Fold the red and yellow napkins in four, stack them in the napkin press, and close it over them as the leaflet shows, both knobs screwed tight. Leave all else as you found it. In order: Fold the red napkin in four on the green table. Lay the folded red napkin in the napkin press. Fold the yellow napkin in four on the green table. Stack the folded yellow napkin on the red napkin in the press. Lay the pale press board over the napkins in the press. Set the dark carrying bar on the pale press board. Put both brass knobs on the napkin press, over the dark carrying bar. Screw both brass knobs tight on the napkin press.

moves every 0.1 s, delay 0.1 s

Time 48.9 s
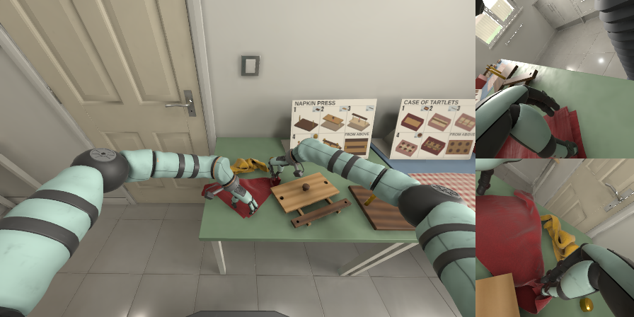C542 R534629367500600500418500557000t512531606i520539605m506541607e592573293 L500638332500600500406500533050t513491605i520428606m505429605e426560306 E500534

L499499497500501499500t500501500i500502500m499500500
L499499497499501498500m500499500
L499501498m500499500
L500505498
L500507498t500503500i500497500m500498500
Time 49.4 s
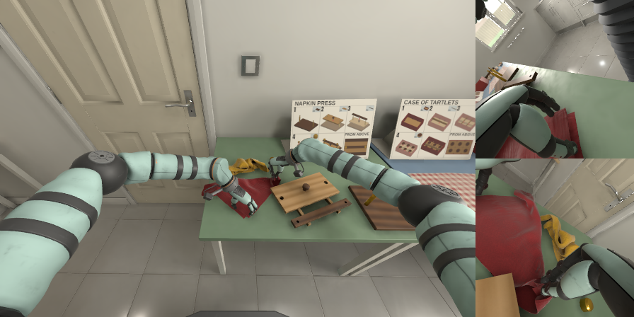C542 R534629367500600500418500557000t512531606i520539605m506541607e592573293 L500639331502600499406502534050t513492605i520430605m505429605e425561305 E500534

L501504498
L501501498t500503500m500497500
L501501498t500505500i500497500m500496500
L502501498m500497500
L502501498t500507500i500495500m500494500
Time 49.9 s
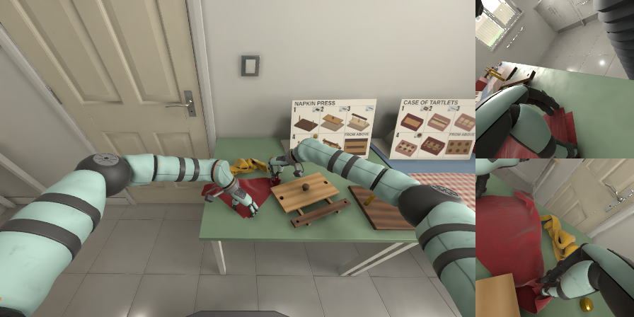C542 R534629367500600500418500557000t512531606i520539605m506541607e592573294 L501641331502600499406502534057t512496605i520426606m505426605e427562306 E500534

L501501498i500497500m500496500
L501501498t500508500i500495500m500494500
L502500498t500507499m500497500
L502500498t501508499i500495500m500495500
L501500498m500496500
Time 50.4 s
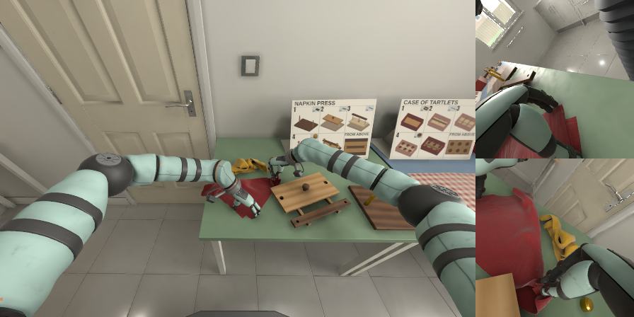C542 R534629367500600500418500557000t512531606i520539605m506541607e592573293 L503641330502600499406502534072t512505604i520420606m505420605e428562306 E500534

Lm500496500
L500500498m500497500
Lt500499500e507493501
L500500498t500495501i500501500m500502500e514483503
Lt500489503i500503501m500505501e518480503
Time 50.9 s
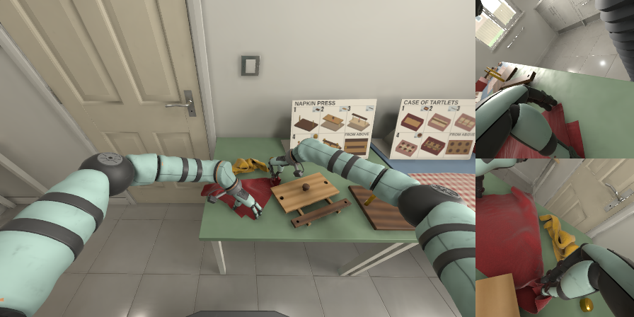C542 R535629367500600500418500557000t512531606i520539605m506541607e592573293 L503641330502600499406502534081t513510604i520417606m505416605e429561306 E500534

Lt500488503i500504501m500506501e519481502
Lm500505500e520483501
Le521485500
Le521487499
Le522489498
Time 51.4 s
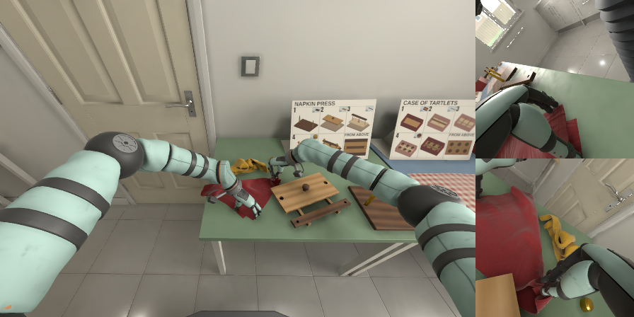C542 R535629367500600500418500557000t512531606i520539605m506541607e592573294 L503641330502600499406502534069t512503605i520421607m505422605e441547307 E500534

L500496499500499499500t501494501
L501487499500496499500t501493501
L502484499500489500500m500501500
L504487499500479500500i500501500
L505491498500472500500t500505498i500500499m500505500
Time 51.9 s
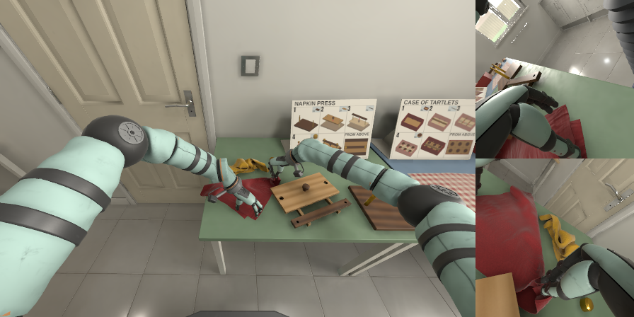C542 R534629367500600500418500557000t512531606i520539605m506541607e592573293 L504637330502600500403502526062t513496606i520421607m505422605e443541306 E500534

L506493498500470500500t500500498i500505499m500510500
L507494498500470500500t500497498i500507499m500512500
L507494499500470500500t500492499i500509499m500512500
L506494499500470500500t499490500i500510500m500505500
L503495499500480500500t499489500i500511500m500505500
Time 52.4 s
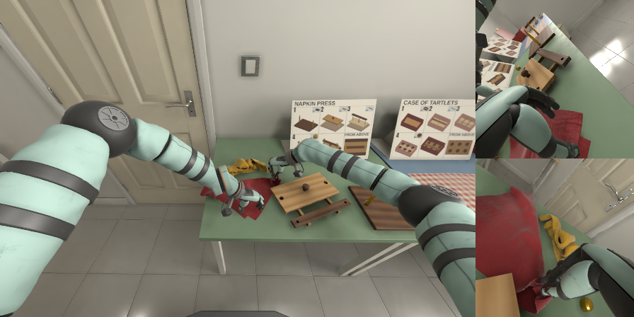C542 R534629367500600500418500557000t512531606i520539605m506541607e592573293 L508634330501600500407501464047t513492604i520430605m505436605e441535305 E500534

L501497499500493500500t500497500i500501500m500502500e500501500
Lt501494499i500502499m500506499
Lt500498500i500503500m500501500
Lt500499500i500502500
L499498499500500500500t500495500i500504500m500501500
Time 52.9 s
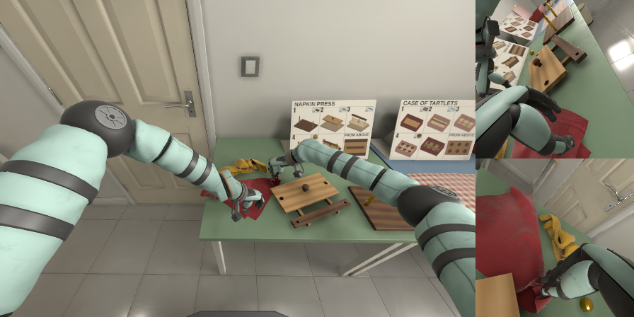C542 R534630367500600500418500557000t512531606i520539605m506541607e592573293 L509634330501600500412501453032t513484604i520437605m505441605e441535305 E500534

L502500499500493500500t499500500i501500500m500499500
L506505499500483500500t500496500i500502500m500502500
L509508499500477501500t500499500m500499500
L509508499501478501500t500497500m500501500
L506508499501483501500t500501500i500501500m500499500
